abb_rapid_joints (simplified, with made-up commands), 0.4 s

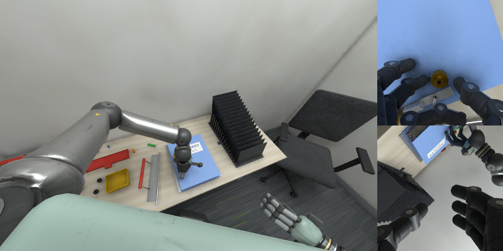R joints -14 97 -81 129 53 27 -8, 272 -276 240, 68 69 -26, -41 65 64, 32, tips 0 -26 145, 23 23 147, 0 24 147, -23 24 146. L joints 72 24 -109 107 -69 -25 168, 391 83 70, 4 0 -100, -100 6 -4, 33, tips 0 27 146, 23 -41 147, 0 -24 148, -23 23 110. Torso joints 854. Base. Head 10 50. Camera 128 11 797, 63 11 -77, 17 -98 0
T_ROB_R: MoveAbsJ [-13.7,97.0,-81.2,129.1,53.2,27.4,-8.5], v10, fine, tool0;
T_ROB_R: g_MoveTo 31.8;
T_ROB_R: Set_thumb [0.0,-25.9,144.6];
T_ROB_R: Set_index [23.0,23.3,146.7];
T_ROB_R: Set_middle [0.0,23.5,146.6];
T_ROB_R: Set_ring [-23.0,23.8,146.3];
T_ROB_L: MoveAbsJ [72.4,23.9,-109.3,106.9,-68.6,-25.5,167.9], v10, fine, tool0;
T_ROB_L: g_MoveTo 32.9;
T_ROB_L: Set_thumb [0.0,26.8,145.6];
T_ROB_L: Set_index [23.0,-40.6,146.8];
T_ROB_L: Set_middle [0.0,-23.8,147.8];
T_ROB_L: Set_ring [-23.0,22.7,109.6];
Set_torso [854.1];
Set_base [0.0,0.0,0.0];
Set_head [10.1,50.0];

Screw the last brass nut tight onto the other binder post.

T_ROB_R: MoveAbsJ [-13.6,97.0,-81.1,129.1,53.1,27.3,-8.3], v10, fine, tool0;
T_ROB_R: g_MoveTo 31.9;
T_ROB_R: Set_thumb [0.0,-25.6,144.5];
T_ROB_R: Set_index [23.0,23.1,146.4];
T_ROB_R: Set_middle [0.0,23.0,147.0];
T_ROB_R: Set_ring [-23.0,23.9,146.2];
T_ROB_L: MoveAbsJ [72.3,23.9,-109.3,106.6,-68.4,-25.6,167.7], v10, fine, tool0;
T_ROB_L: g_MoveTo 11.1;
T_ROB_L: Set_thumb [0.0,22.0,147.7];
T_ROB_L: Set_index [23.0,-39.9,146.8];
T_ROB_L: Set_middle [0.0,-16.3,147.2];
T_ROB_L: Set_ring [-23.0,22.7,106.3];
Set_base [0.0,-0.1,0.0];
